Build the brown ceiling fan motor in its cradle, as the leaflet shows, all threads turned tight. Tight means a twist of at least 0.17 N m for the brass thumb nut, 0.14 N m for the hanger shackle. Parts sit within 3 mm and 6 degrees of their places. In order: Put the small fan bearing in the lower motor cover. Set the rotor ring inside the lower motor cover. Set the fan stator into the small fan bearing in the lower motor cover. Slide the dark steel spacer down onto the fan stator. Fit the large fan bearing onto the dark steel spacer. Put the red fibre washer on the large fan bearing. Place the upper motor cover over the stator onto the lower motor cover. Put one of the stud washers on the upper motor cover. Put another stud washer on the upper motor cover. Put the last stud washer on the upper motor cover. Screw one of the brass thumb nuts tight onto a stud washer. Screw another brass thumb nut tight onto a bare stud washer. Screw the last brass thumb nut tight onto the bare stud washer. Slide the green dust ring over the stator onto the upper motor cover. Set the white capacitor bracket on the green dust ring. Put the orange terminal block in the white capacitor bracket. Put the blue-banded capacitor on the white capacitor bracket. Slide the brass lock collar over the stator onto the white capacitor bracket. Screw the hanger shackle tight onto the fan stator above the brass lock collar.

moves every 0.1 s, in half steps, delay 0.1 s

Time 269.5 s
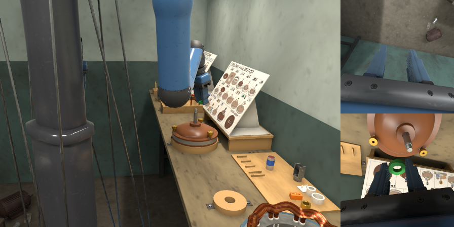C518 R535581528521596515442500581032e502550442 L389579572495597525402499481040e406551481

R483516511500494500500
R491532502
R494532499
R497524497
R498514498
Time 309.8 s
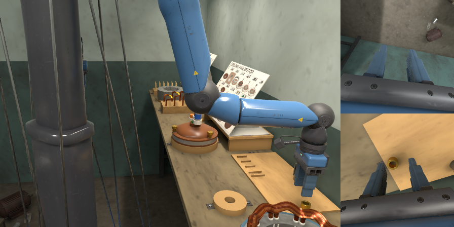C518 R602618419499600501509499600043e522548424 L389579572495597525402499481040e406551481

R507520485
R504522493
R501516496
hold
hold
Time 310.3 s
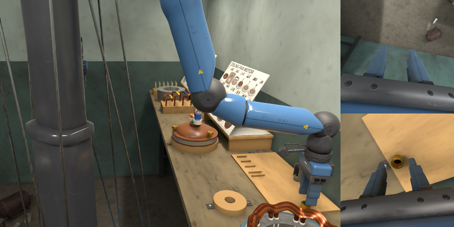C518 R604622417499600500511500599043e524547423 L389579572495597525402499481040e406551481

hold
R498516500500500498500
R498530500498502498500
R497532497
R498524498
R498514498
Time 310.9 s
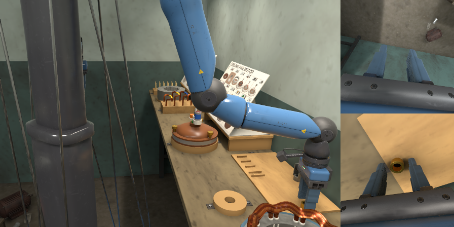C518 R604627417500600499512501599043e525547423 L389579572495597525402499481040e406551481

hold
R498500498
R498500498500500500476
hold
hold
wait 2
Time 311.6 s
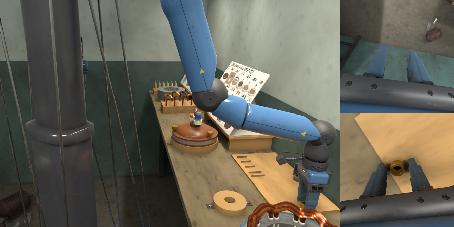C518 R604629417500600499512501599041e525547423 L389579572495597525402499481040e406551481

hold
hold
R498500498502500500493
hold
hold
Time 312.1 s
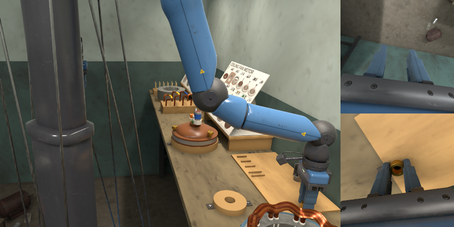C518 R604629417500600500512500599026e525547423 L389579572495597525402499481040e406551481

hold
R498484498
R498466500
R493462505500498500500
R487468513500496500500
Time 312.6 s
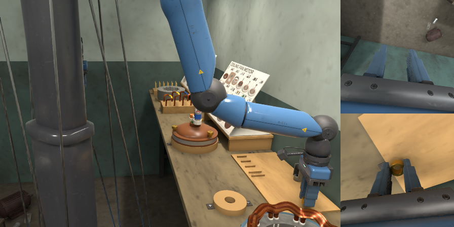C518 R604623418500600500511500599026e523547423 L389579572495597525402499481040e406551481

R480476526500490500500
R470480540500482500500
R457478562500476500500
R445472580500470500500
R436468590502466500500
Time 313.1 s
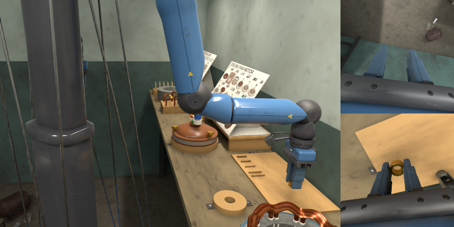C518 R596617430501600499495501600026e515550426 L389579572494597525402499481040e406551481

R433466595502466500500
R433464595502464500500
R435466596502464500500
R434466598502464500500
R434466598502464500500
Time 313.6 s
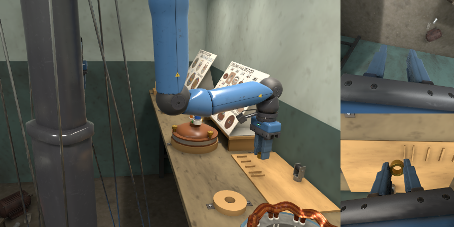C518 R578606457502600499462501593026e501551427 L389579572495597525402499481040e406551481

R434466598502464500500
R434466598502464500500
R434466598504464499500
R434464600504464499500
R434464600504464499500
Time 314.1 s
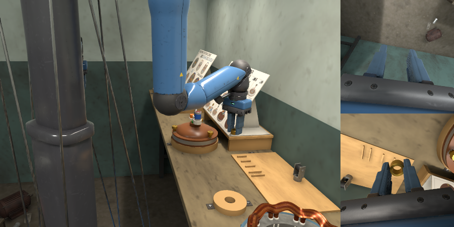C518 R560596485503600501433501574026e498551427 L389579572495597525402499481040e406551481

R434464600504464499500
R434466600504464499500
R434464600504464501500
R434464600504464501500
R437466596504466499500
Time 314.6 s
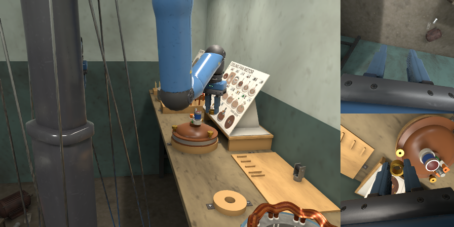C518 R543586513503600505412500547026e503550436 L389579572495597525402499481040e406551481

R446470582504470499500
R457476564502476500500
R470486542502484500500
R480498524500490500500
R489516512500494500500
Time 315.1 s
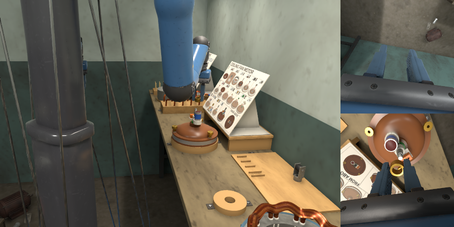C518 R531580531502600507403501526026e505548450 L389579572495597525402499481040e406551481

R495530505498498502500
R497532497493500503500
R497526495489500504500
hold
R498504498
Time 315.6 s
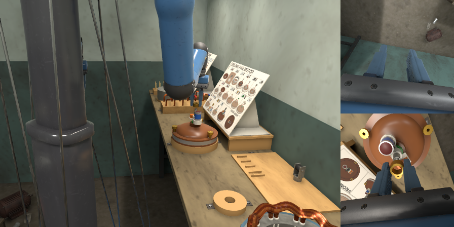C518 R530587532500600501403500524026e506547453 L389579572495597525402499481040e406551481

hold
R499500496
hold
hold
R498502498
R499504496
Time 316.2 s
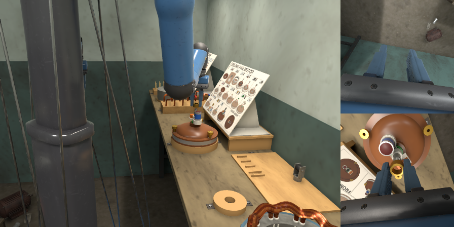C518 R530587532500600501403500524026e506547453 L389579572495597525402499481040e406551481

R499506494
R499508496
R497510497
R497510497
R498510498
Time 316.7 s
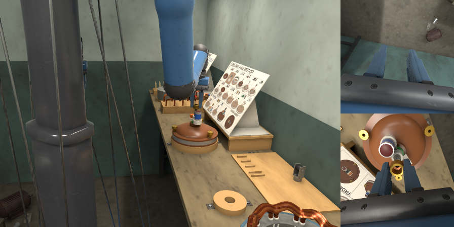C518 R530588532500600501403500524026e505547453 L389579572495597525402499481040e406551481

R498510498
R498512498
R499510496
R499510496
R498510498
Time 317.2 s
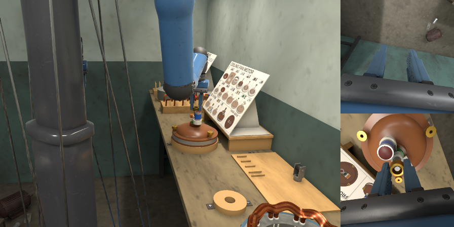C518 R530591532500600501403500524026e505547452 L389579572495597525402499481040e406551481

R498510498
R498510498
R498512498
R498512498
R498510498
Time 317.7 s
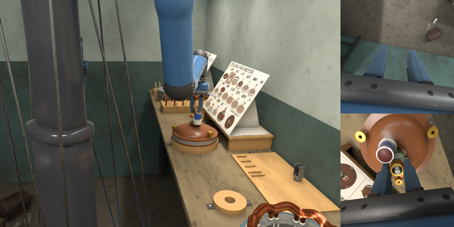C518 R530595532500600501403500524026e505547452 L389579572495597525402499481040e406551481

R497510495
R497510495
R498510498
R498508498
hold
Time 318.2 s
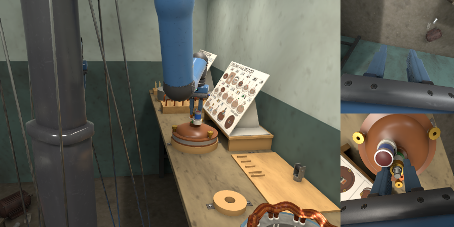C518 R530597532500600501403500524026e505547451 L389579572495597525402499481040e406551481

R499500496 L498500498
hold
R498500498
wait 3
R498500498500500500510
R498500498500500500508
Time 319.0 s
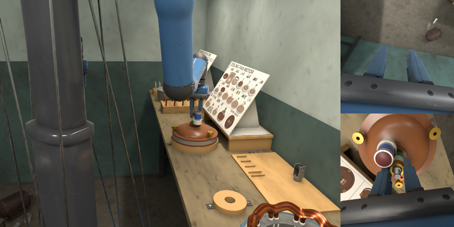C518 R530597532500600501403500524026e505547451 L389578572495597525402499481040e406551481

hold
hold
R498494498
R498476498
R501460494
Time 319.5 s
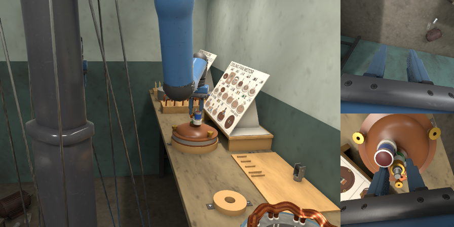C518 R530596532500600501403500524034e505547451 L389578572495597525402499481040e406551481

R509450486
R519454480500504500510
R527474473500510498500
R537496463503516497500
R553512447505522497500
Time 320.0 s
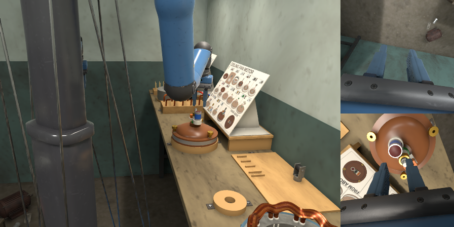C518 R534585528501600501404500528034e506547451 L389578572495597525402500481040e406551481

R571522434505526497500
R583528425507530497500
R591532418507532495500
R591532416507532495500
R591530416505532495500
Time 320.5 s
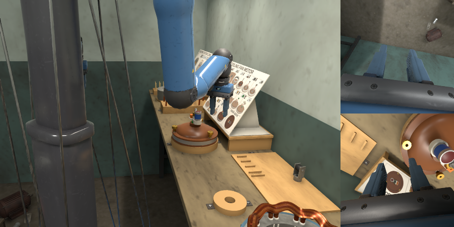C518 R557592508505600507416500554044e505550436 L389578572495597525402500481040e406551481

R591530416506532493500
R591532416506532493500 L498502498
R593530415506532493500
R594530413504532493500
R593530415502532492500
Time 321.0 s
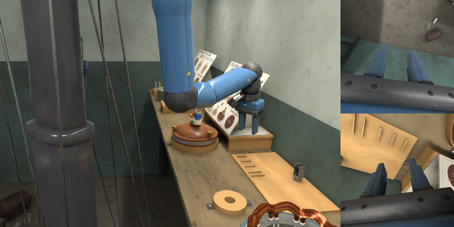C518 R583600484512599510437500577044e507551432 L389578572495597525402500481040e406551481

R595530415504532491500
R593530417504532491500
R588528422502530492500
R575522433501526494500
R557518447503520495500
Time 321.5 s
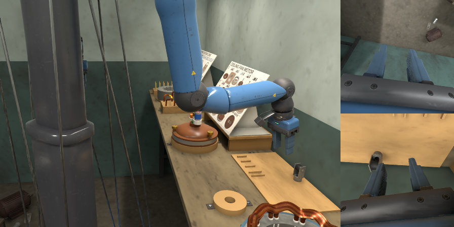C518 R605607464521597509460500592044e514549431 L389578572495597525402500481040e406551481

R537516465501514496500
R519516480500508498500
R511520488500504498500
R504522493
hold
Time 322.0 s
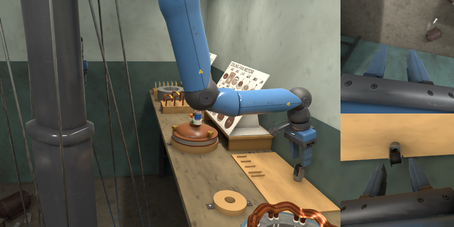C518 R615613455524597507471500596044e521548431 L389578572495597525402499481040e406551481

hold
hold
R498518500
R496532499500502498500 L497502497
R497532497
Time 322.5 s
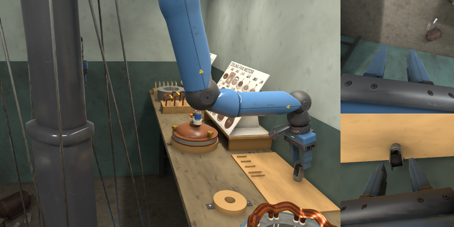C518 R615616455524597507471500596044e521548431 L389578572495597525402499481040e406551481

R498524498
R498512498
R498504498
hold
R498500498500500500460
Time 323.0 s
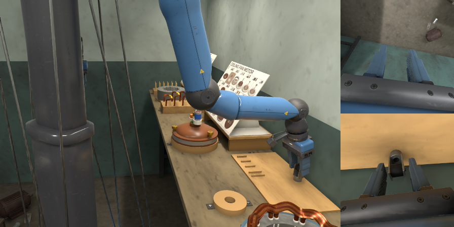C518 R615621455525597507472500596044e521548431 L389578572495597525402499481040e406551481

R498500498500500500460
R498500498500500500460
hold
R499500496500500500470
hold
hold
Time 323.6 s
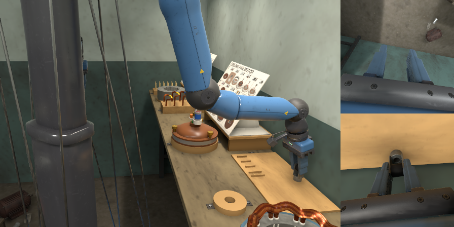C518 R615621455525597507472500596026e521548431 L389578572495597525402499481040e406551481

hold
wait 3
R498484498
R496466499
R488460506500496500500
R478462515500494500500
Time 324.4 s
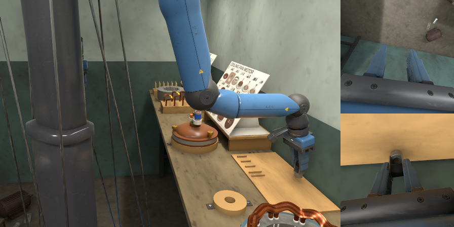C518 R615616455525597507472500596026e521548431 L389578572495597525402499481040e406551481

R460466530502490500500
R447470545502484500500
R431468558500478500500
R419462568500474500500
R414460572500474500500
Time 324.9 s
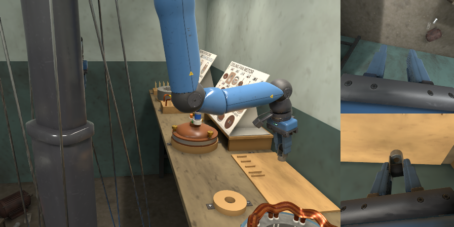C518 R601606468524597511458501591026e511550431 L389578572495597525402499481040e406551481

R411458574502474500500
R413458574502474500500
R413460574502474500500
R413460574500474502500
R413460574500474502500
